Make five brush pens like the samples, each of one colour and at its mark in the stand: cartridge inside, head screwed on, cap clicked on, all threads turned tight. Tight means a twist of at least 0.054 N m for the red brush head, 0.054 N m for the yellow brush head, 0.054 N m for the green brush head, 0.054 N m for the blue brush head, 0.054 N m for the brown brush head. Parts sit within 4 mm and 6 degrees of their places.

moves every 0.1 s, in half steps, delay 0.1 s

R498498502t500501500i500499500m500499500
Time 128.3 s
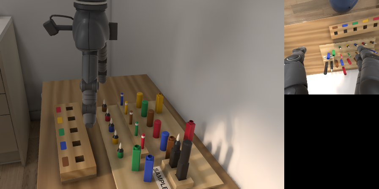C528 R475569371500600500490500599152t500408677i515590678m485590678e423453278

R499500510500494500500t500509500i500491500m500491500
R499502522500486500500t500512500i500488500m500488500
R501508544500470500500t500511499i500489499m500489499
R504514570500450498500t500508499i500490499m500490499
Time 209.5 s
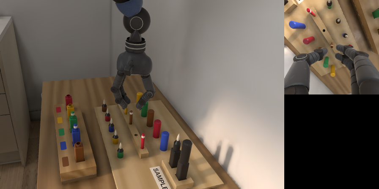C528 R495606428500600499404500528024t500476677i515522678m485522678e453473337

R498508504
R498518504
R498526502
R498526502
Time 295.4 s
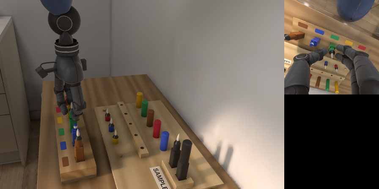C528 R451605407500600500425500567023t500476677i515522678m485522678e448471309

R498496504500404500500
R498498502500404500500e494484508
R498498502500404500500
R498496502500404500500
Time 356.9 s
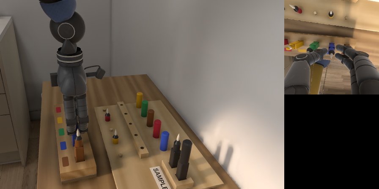C528 R457605392500600499554500416023t500476677i515522678m485522678e441463300

R498498502500424500500
R498496502500446500500
R498498502500474500500
hold
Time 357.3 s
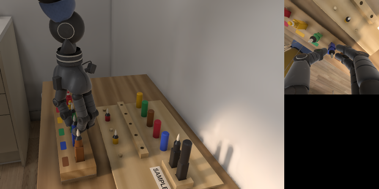C528 R457605392500600499583500444023t500476677i515522678m485522678e440461301

hold
hold
Rt500510500i500490499m500489499
hold
Ri500489498m500489498
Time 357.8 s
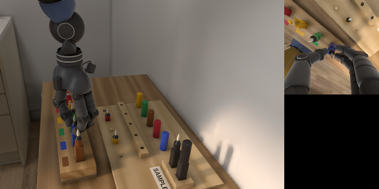C528 R457605392500600499583500444009t500483677i515515677m485515678e440461301

Ri500490497m500491497
Rt500505498i500488496m500487495
Rt500508497i500488496m500486494
Rt500511496i500488496m500486494
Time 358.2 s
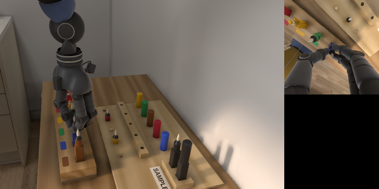C528 R457605392500600500583500444005t500482678i515509676m485510677e440461301

Rt500515494i500487495m500485493
Rt500518493i500486494
Rt500521491i500486493
hold
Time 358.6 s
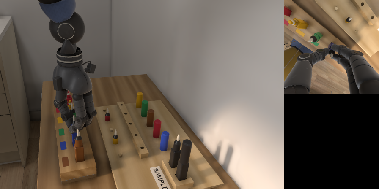C528 R457605392500600500583500444003t500483678i515507676m485508676e440461301

hold
R498496502500530500500e502504494
R498496502500562500500t500504499i500498499m500497499
R498498502500582500500t500507498i500497498m500495498
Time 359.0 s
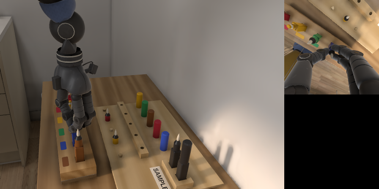C528 R457605392499600500568500427003t500483678i515508676m485509677e441462300

R498500502500590498500t500510496i500496497m500493496e507520488
R500498502500592498500t500514494i500493495m500490494
R498496502500594500500t500517493i500491495m500488494e507518490
R498496502500594500500t500519492i500488495m500486493
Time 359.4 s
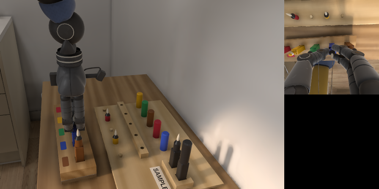C528 R457605392500600500505500400003t500483677i515509675m485509676e442466298

R498498502498592500500
R498498502498594500500e508518493
R500498502500594500500
R498498502500594500500e507518488
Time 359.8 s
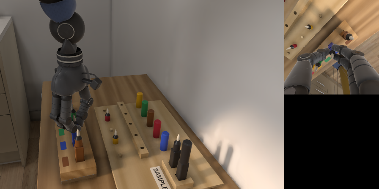C528 R457605393500600500439500421003t500484677i515509676m485509676e443470296

R498498500500594500500
R498498502498592500500e506518492
R498498502500592500500
R498498502500594500500e505518490
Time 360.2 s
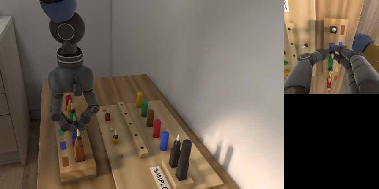C528 R457605392500600500404500472003t500484677i515509676m485509676e444472295

R496498500500594500500
R496496502500592500500e504514492
R498498502500592502500
R498498502500582502500
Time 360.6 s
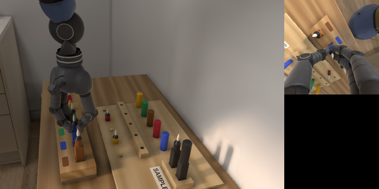C528 R457605392500600500413500549003t500484677i515509676m485509676e446476293

R498498502500566500500e504516494
R498496502500538500500
R498496502500514500500
hold
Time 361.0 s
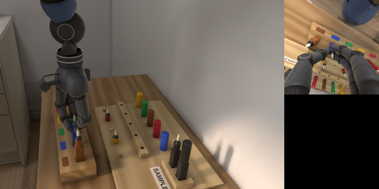C528 R457605392500600500433500574003t500484677i515509676m485509676e446478292

hold
R498498502500522500500
R498498502500544500500
R496498502500556500500e502510494
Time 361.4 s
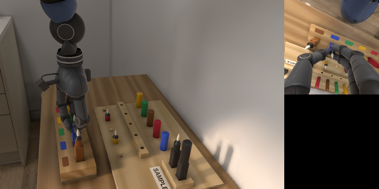C528 R457605392500600500446500584003t500484677i515509676m485509676e447479292

R496498502500562500500t500504499i500496499m500494499
R496496504500564500500t500506498i500494498m500491498
R498498502500562500500t500508497i500492498m500489497e502514494
R498498502500558500500t500512496i500490497m500487495
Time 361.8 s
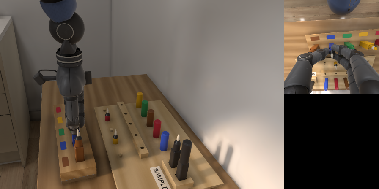C528 R457605392500600500490500600004t500482678i515506676m485510677e447481291

R498498502500548500500t500516494i500491497m500485493
R498498502500528500500t500519492i500493496
R498498502500510500500
Rt500504498i500503500m500494497
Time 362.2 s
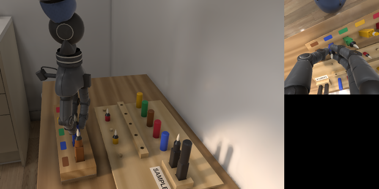C528 R457605392500600500513500599001t500483678i515504675m485510677e447482291

Rt500507497i500505499m500492495
Rt500506498i500504500m500492497
Rt500503499i500499500m500497499
R498496502t500499500m500500501
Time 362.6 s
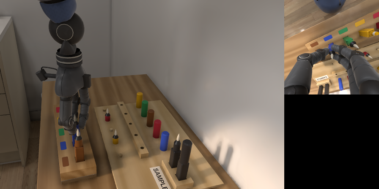C528 R457605392500600500513500599004t500482678i515508675m485511677e447482291

Rt500498500i500499500m500502500
Rt500497500i500501500m500503500
Rt500497500i500503500m500504500
Rt500493499i500515502m500510500
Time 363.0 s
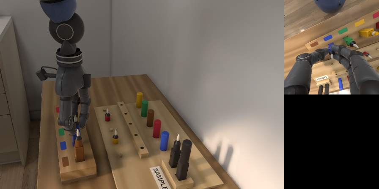C528 R457605392500600500513500599010t500479678i515508675m485515678e447482291

Rt500496499i500518502m500511500
Rt500498499i500513502m500507500
Ri500505501m500502500
Rt500501500i500500501
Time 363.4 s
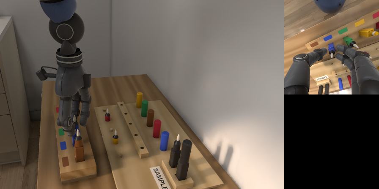C528 R457605392500600500513500599024t500476677i515523678m485523678e447482291

Rm500499500
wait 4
R498494502
R498480502
R498460502e486474495
R498430502
